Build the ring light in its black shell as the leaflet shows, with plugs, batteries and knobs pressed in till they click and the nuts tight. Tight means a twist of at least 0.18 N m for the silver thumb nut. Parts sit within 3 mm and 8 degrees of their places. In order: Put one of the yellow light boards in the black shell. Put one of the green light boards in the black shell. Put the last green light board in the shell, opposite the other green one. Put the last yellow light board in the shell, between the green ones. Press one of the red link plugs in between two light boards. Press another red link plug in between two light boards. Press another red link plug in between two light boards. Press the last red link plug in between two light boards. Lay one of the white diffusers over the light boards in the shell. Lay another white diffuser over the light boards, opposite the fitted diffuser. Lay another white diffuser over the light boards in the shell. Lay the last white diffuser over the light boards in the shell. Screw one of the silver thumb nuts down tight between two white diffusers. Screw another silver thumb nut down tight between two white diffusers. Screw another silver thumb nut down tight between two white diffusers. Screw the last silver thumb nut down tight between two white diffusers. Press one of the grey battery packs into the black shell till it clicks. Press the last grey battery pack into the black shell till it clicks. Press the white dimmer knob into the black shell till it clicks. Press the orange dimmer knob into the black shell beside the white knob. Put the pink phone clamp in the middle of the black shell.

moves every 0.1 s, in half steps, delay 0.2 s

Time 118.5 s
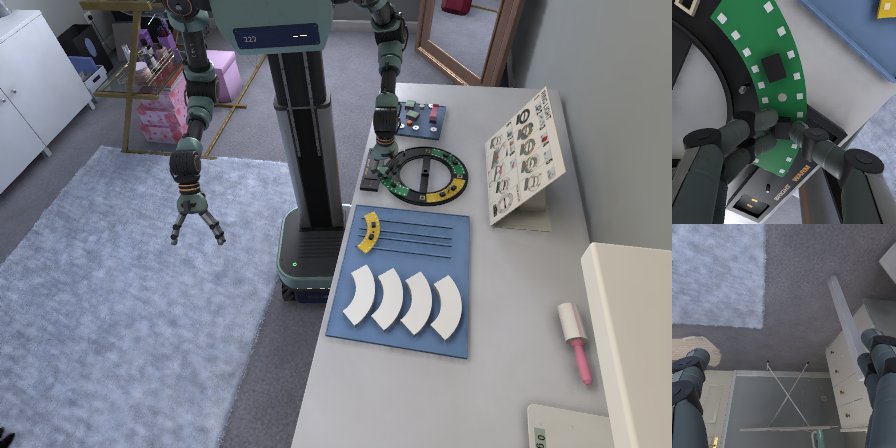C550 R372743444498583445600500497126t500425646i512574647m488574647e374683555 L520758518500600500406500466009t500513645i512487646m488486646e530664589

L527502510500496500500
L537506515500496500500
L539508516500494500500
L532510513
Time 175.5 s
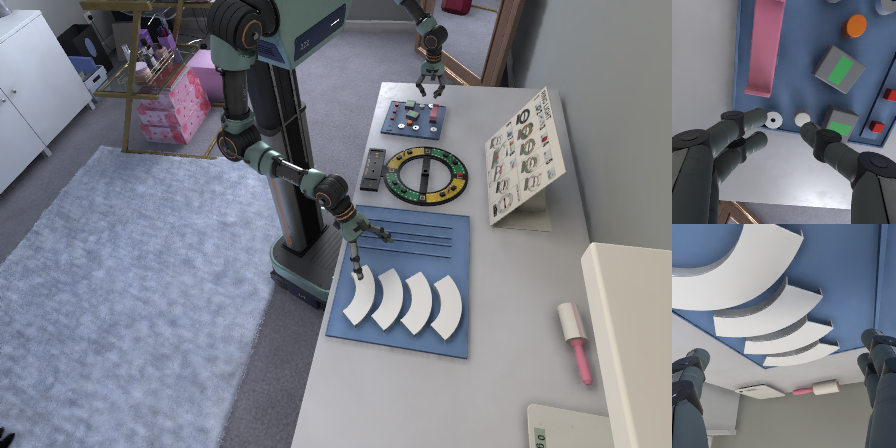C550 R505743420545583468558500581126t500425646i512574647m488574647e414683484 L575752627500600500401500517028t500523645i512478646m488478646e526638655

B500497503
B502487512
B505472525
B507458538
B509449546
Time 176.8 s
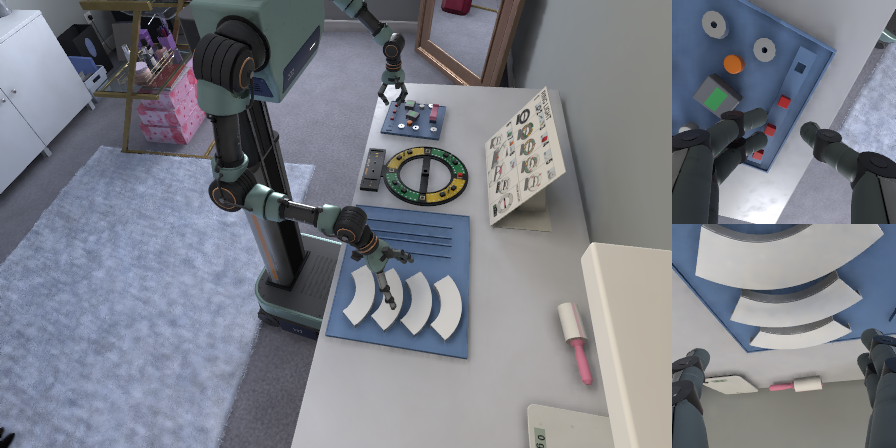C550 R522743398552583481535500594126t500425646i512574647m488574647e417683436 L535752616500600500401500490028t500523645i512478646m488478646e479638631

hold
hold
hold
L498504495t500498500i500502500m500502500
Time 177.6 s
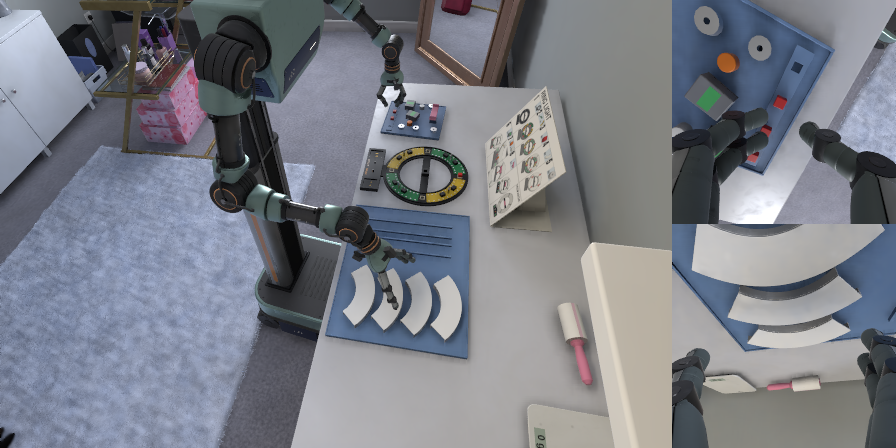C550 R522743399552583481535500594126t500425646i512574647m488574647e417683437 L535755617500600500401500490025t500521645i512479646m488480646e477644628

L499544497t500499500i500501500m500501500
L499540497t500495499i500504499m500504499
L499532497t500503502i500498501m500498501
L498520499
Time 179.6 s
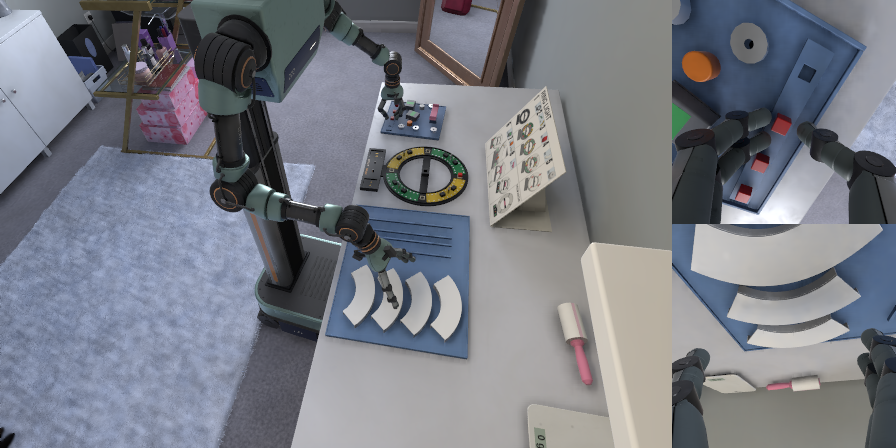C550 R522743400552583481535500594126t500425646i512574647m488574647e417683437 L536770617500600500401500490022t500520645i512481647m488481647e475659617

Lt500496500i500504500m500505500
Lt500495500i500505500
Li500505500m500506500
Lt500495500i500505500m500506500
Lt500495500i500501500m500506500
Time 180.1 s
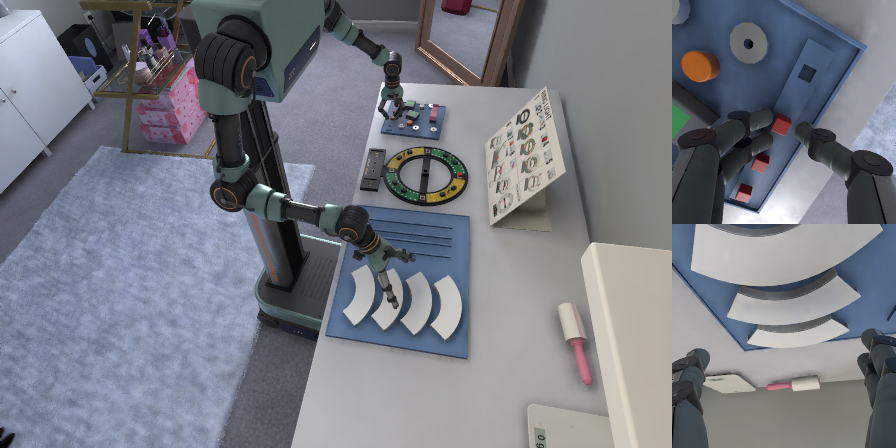C550 R522743400552583481535500594126t500425646i512574647m488574647e417683437 L536770617500600501401500490014t500516645i512484647m488485647e475659617

Lt500495500i500499500m500506500
Lt500501500m500506500
Lt500499499i500502499m500501499
Lt500494498i500507498m500504498
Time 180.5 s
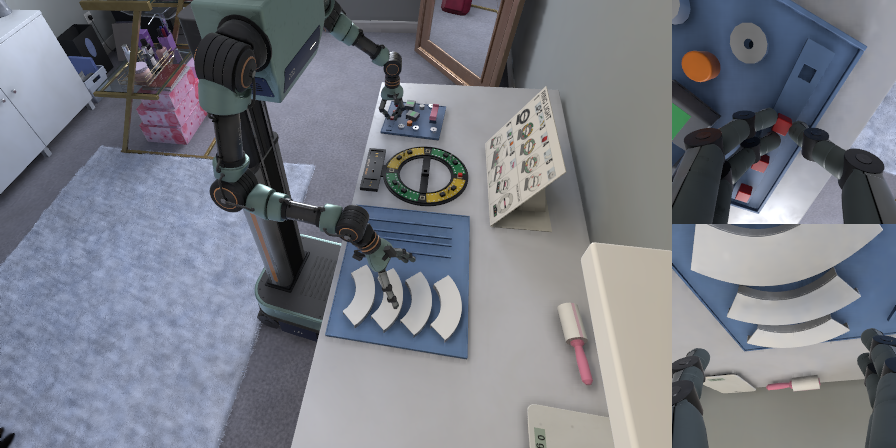C550 R522743400552583481535500594126t500425646i512574647m488574647e417683437 L536770617500600501401500490006t500512646i512485647m488492647e475659617

Lt500487495i500511496m500507496
Lt500485493i500513495m500510495
Lt500487494i500514495m500508496
Lm500506497
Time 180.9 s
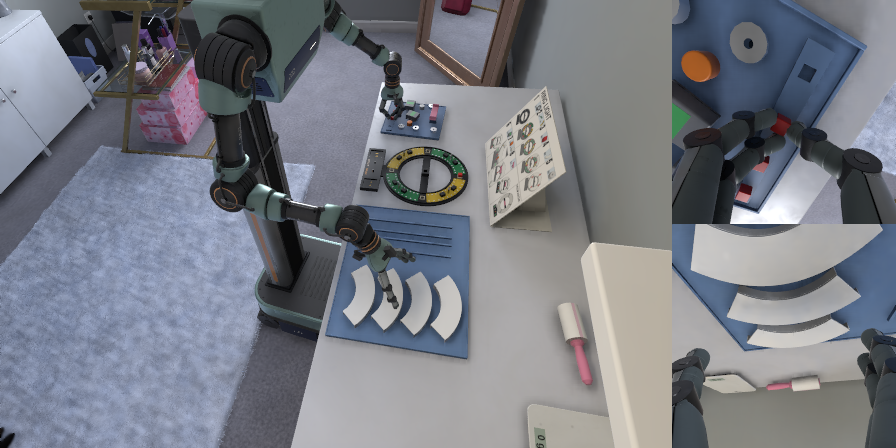C550 R522743400552583481535500594126t500425646i512574647m488574647e417683437 L536770617500600501401500490001t500510645i512486647m488496645e475659617

Lt500492497i500512496m500501500
hold
hold
L499492502
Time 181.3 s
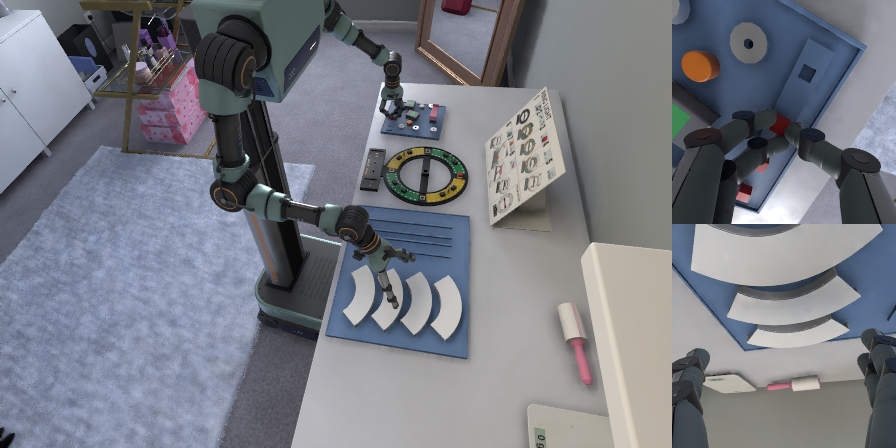C550 R522743400552583481535500594126t500425646i512574647m488574647e417683437 L536770617500600501401500490000t500509644i512486647m488497644e475659617

L500480500500502500500
L498460495500504500500
L497448485500512500500
L494452452498538499500
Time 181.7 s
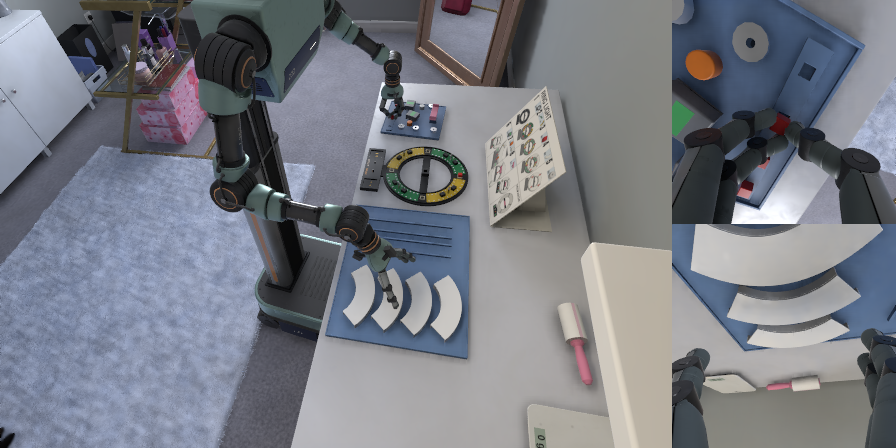C550 R522743400552583481535500594126t500425646i512574647m488574647e417683437 L536767617500600501400500491001t500509645i512486647m488497645e475655621

L492464414498564499500
L490482392498574499500
L491492382496576498500t500491496i500513495m500502499
L493498378496574498500t500489495i500514494m500504498
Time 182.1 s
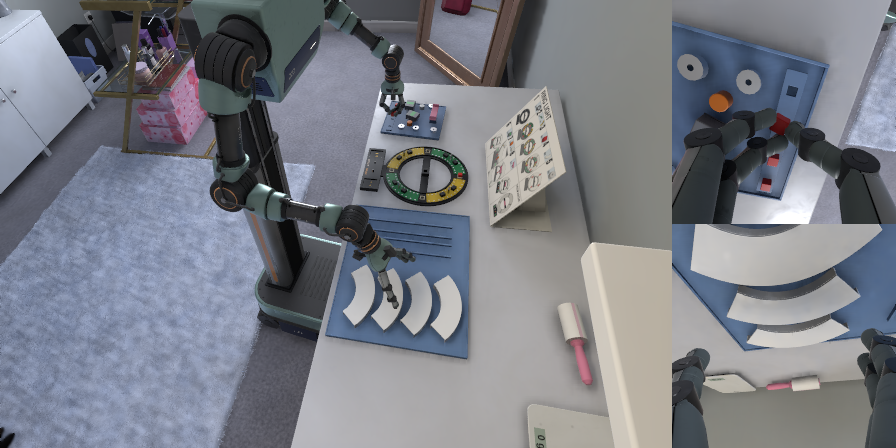C550 R522743400552583481535500594126t500425646i512574647m488574647e417683437 L535759607501600500401501517001t500509645i512486647m488497645e474651624

L494498381497568501500t500488494i500516493m500505498
L494498381497562501500m500504498
L492498380496558500500t500488494
L493500383496554500500
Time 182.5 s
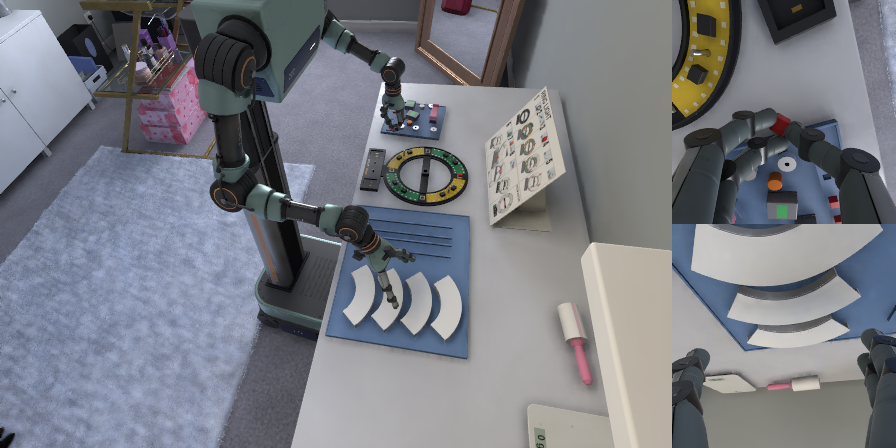C550 R522743400552583481535500594126t500425646i512574647m488574647e417683437 L533758578501600497429503570000t500509645i512486647m488498644e465669606

L494500381497552501500t500489495i500515494m500503499
L493498394497546501500t500491496i500514495m500501500
L493498417497536501500t500492497i500513495
L495500443498526499500m500501500
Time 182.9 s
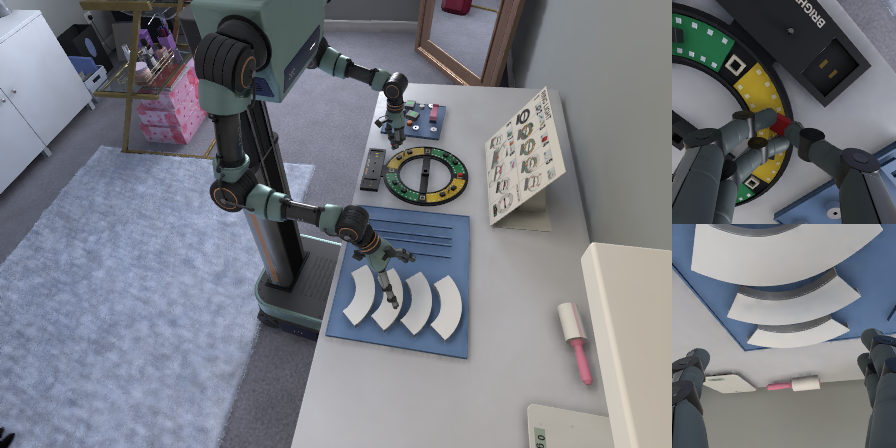C550 R522743400552583481535500594126t500425646i512574647m488574647e417683437 L532758553499600494462505592000t500509644i512486647m488497645e461680583

L498500462500516500500
L498498483500508500500
L498498495
hold
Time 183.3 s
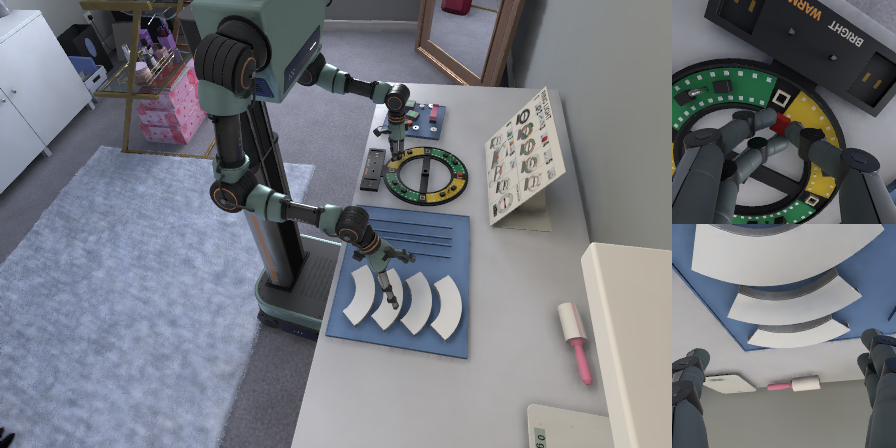C550 R522743399552583481535500594126t500425646i512574647m488574647e417683437 L531758541498600494478505597001t500509645i512486647m488497645e460683572

hold
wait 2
L498500504
hold
hold
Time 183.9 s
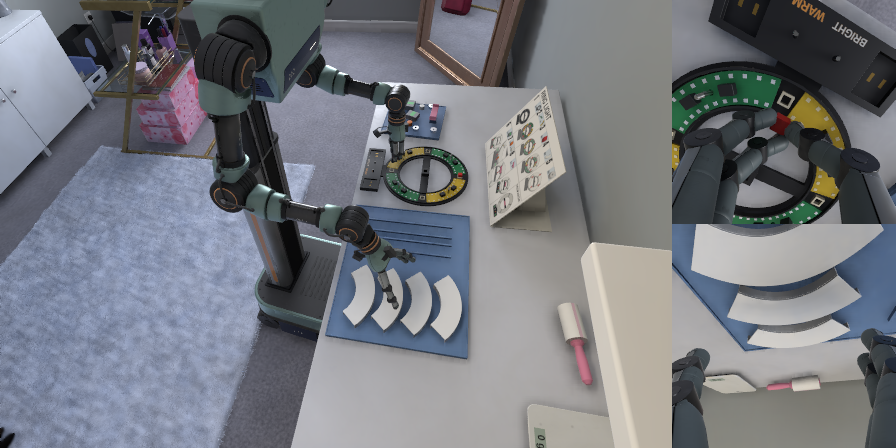C550 R522743399552583481535500594126t500425646i512574647m488574647e417683437 L531758541498600494479506598001t500509645i512486647m488497645e460683573

hold
L493510501500498500500
L488522501
L488534501500498500500
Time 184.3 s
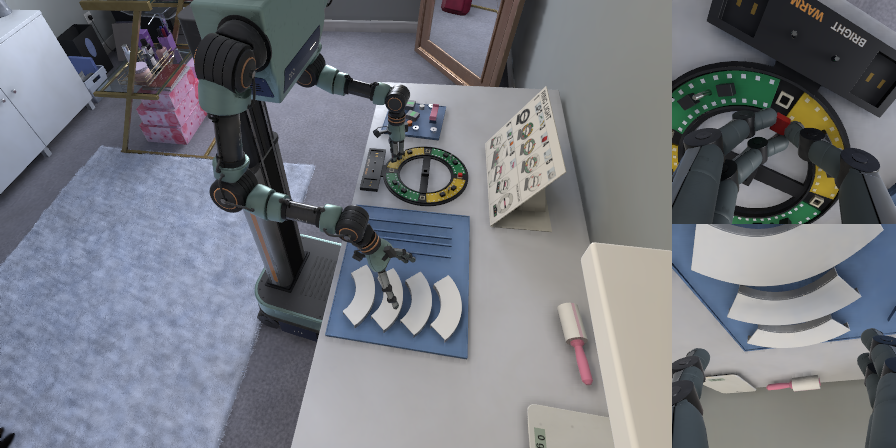C550 R522743399552583481535500594126t500425646i512574647m488574647e417683437 L531759541498600494478506597001t500509645i512486647m488497645e460683573

L493538501500498500500
L496532500
L498522499
L498510499
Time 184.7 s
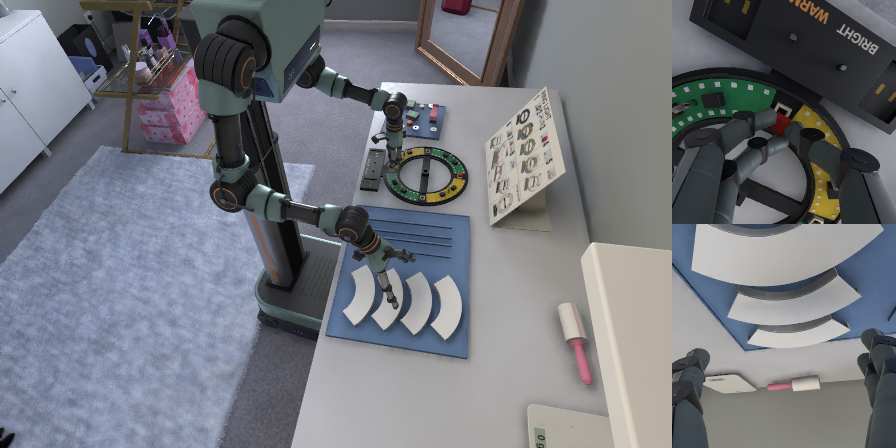C550 R522743399552583481535500594126t500425646i512574647m488574647e417683437 L529766541498600494477505597001t500509645i512486647m488497645e460683571

hold
hold
hold
L499500502
L499502502
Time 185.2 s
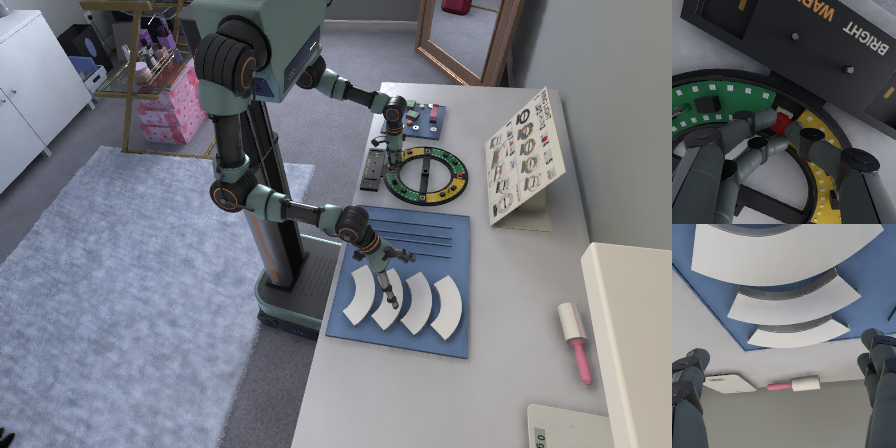C550 R522743399552583481535500594126t500425646i512574647m488574647e417683437 L529768541498600494477505597001t500509645i512486647m488497645e460683570

L500504500500498500500
L500506500i500514494m500501500
L499508502
L497510501
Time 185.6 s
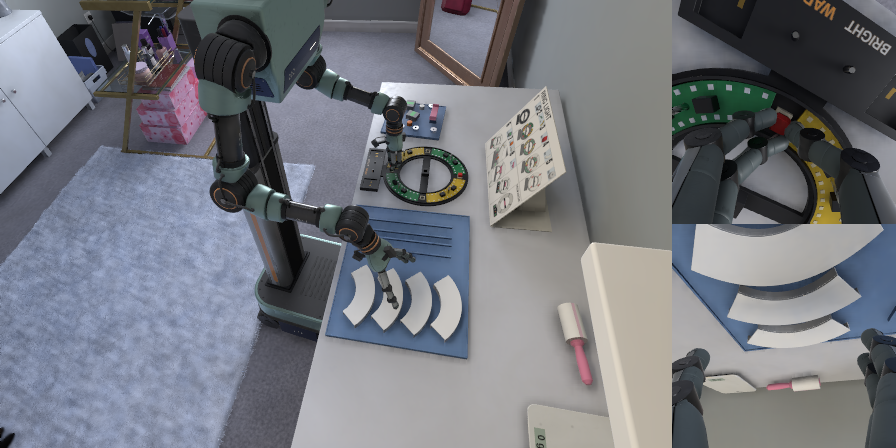C550 R522743399552583481535500594126t500425646i512574647m488574647e417683437 L530769541498600494476505597001t500509645i512486647m488497645e461683570

L497508501
Lt500491496i500514494
Lt500490495i500515493m500501499
L497498501t500488494i500516493m500503498
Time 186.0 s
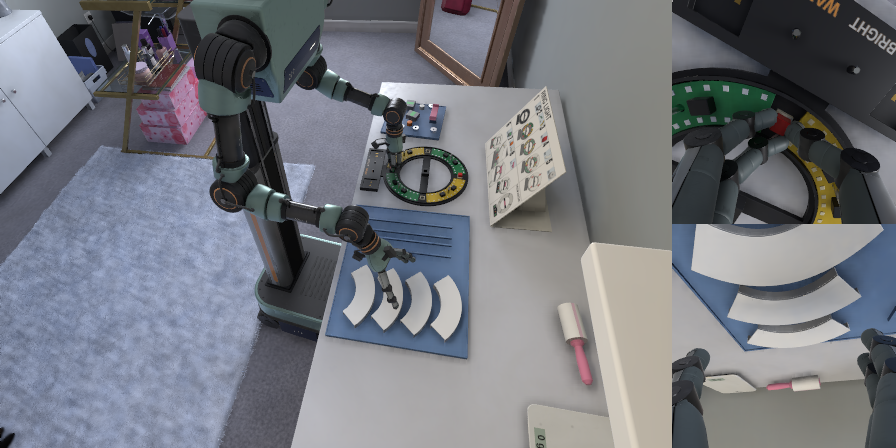C550 R522743399552583481535500594126t500425646i512574647m488574647e417683437 L530770541498600494476505597000t500509645i512486647m488497645e461683570

L497496501i500517493
Lt500490495i500516493m500501499
Lt500489495
hold
Lt500488494i500517492m500503499
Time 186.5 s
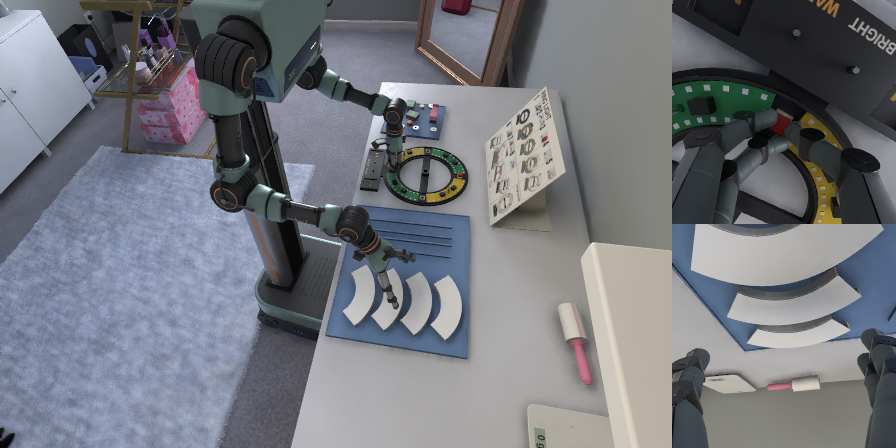C550 R522743400552583481535500594126t500425646i512574647m488574647e417683437 L530770541498600494476505597000t500509645i512486647m488497645e461683570

Lt500493497i500510496m500502499
Lt500499500i500501500m500501500
Lt500501500i500499500m500498500
Lt500503500i500498500m500497500
Lt500504500i500497500m500496500
Lt500508500i500493500m500488501
Lt500510500i500491499m500481501
Li500495499m500485501
L500500500t500505500i500499500m500492501
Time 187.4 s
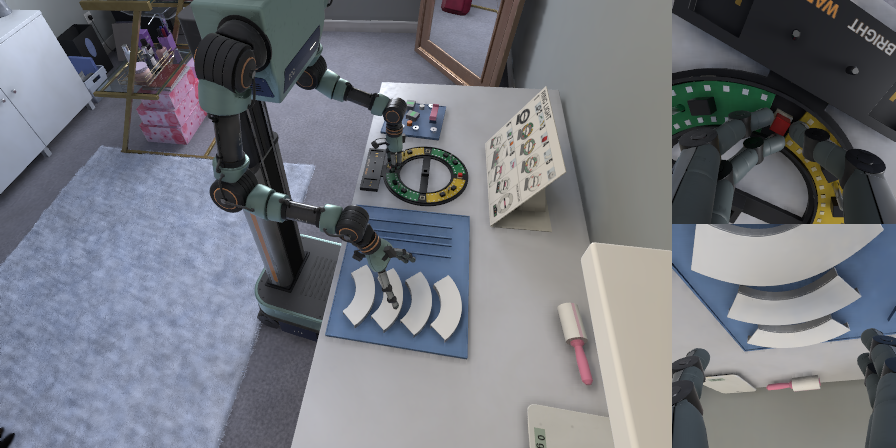C550 R522743399552583481535500594126t500425646i512574647m488574647e417683437 L529770541498600494476505597014t500516645i512480647m488489645e461683570

hold
hold
L499496502
L499494502
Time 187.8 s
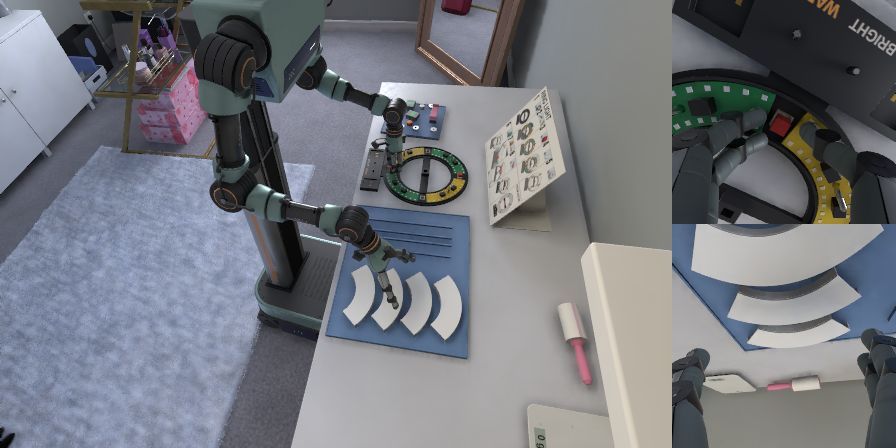C550 R522743399552583481535500594126t500425646i512574647m488574647e417683437 L530770541498600494476505597027t500523645i512477647m488478646e461683570

L499488502
L498474504
L499456506502502501500
L501450528502506501500
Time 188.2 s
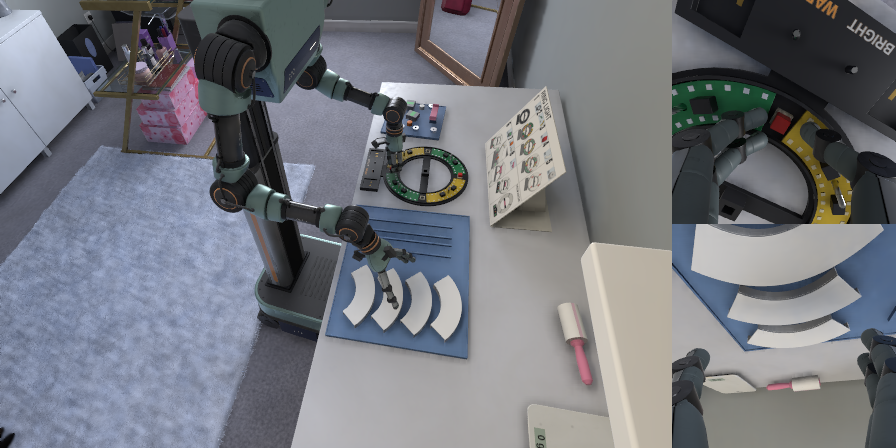C550 R522743399552583481535500594126t500425646i512574647m488574647e417683437 L530768541498600494476505597027t500523645i512478647m488478646e460683571

L506460565500514500500
L510476596501520498500
L513490611501522498500
L515496619503524499500
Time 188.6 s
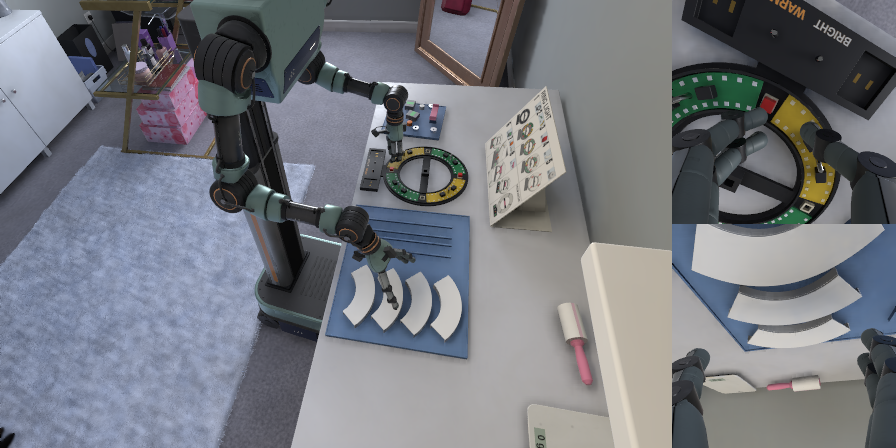C550 R522743399552583481535500594126t500425646i512574647m488574647e417683437 L531759550497600495483504599027t500523645i512478647m488478646e461680585

L514498617503520499500
L513498619503516499500
L513498616501512498500
L513498616501508498500
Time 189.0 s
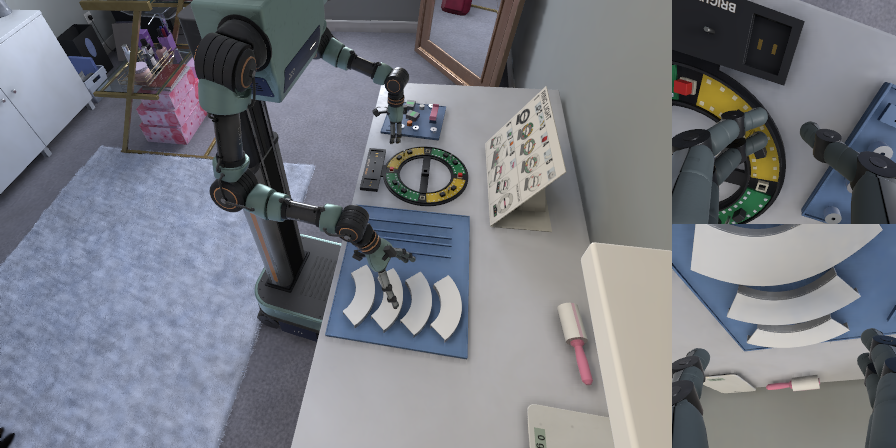C550 R522743400552583481535500594126t500425646i512574647m488574647e417683437 L534759576498600497499503600028t500523645i512478647m488478646e468668607

L511498619503502499500
L512498618503496499500
L513498616502488496500
L512498609502484496500
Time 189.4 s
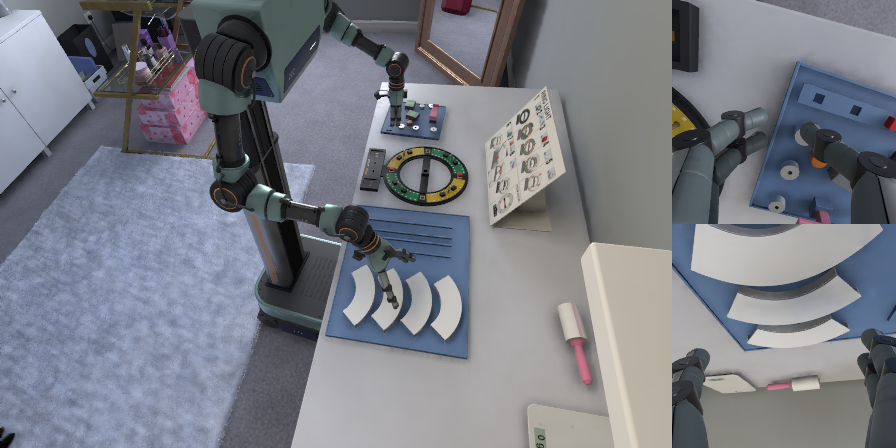C550 R522743400552583481535500594126t500425646i512574647m488574647e417683437 L537759598498600498504502600028t500523645i512478647m488478647e474658619

L511498590503482499500
L508498575503482499500
L505498550501486498500
L502498530501492498500
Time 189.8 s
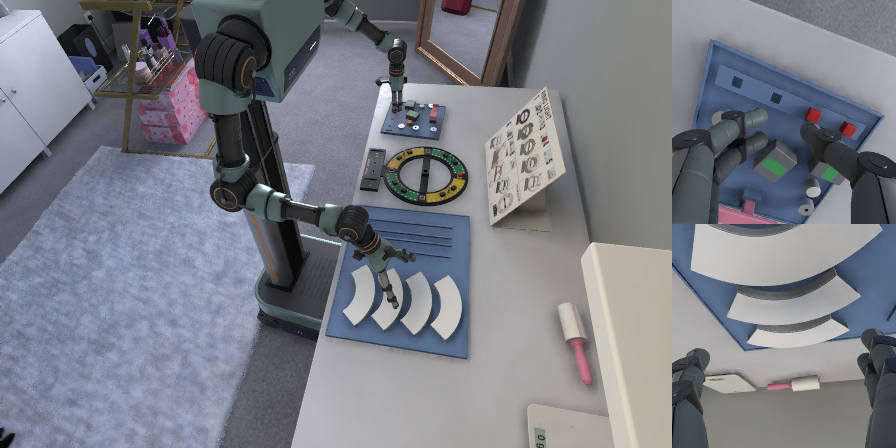C550 R522743400552583481535500594126t500425646i512574647m488574647e417683437 L540759623499600499491500600028t500523645i512478647m488478646e480649625

L499498511503496499500
hold
L496498498500500500500
hold
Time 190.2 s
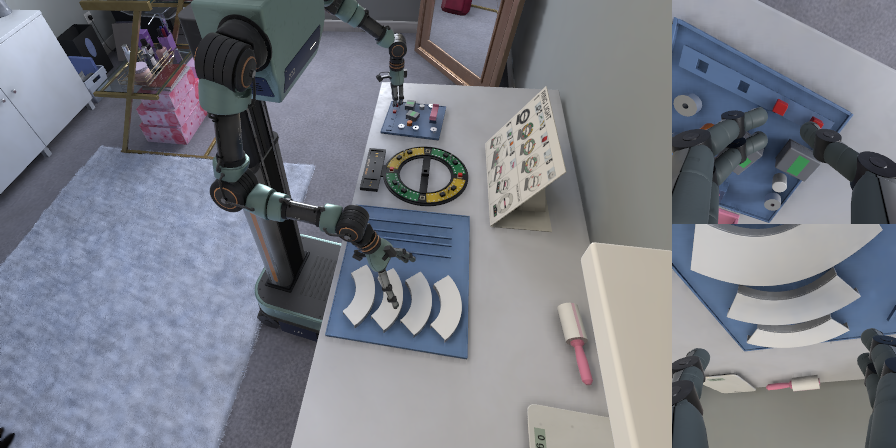C550 R522743400552583481535500594126t500425646i512574647m488574647e417683437 L541759629500600500486500599028t500523645i512478647m488478646e481648625

hold
L500506500500504500500t500499500i500502500m500501500
L501516498500506500500t500494499i500505499m500504499
L499526497500506500500t500498500i500502500m500502500
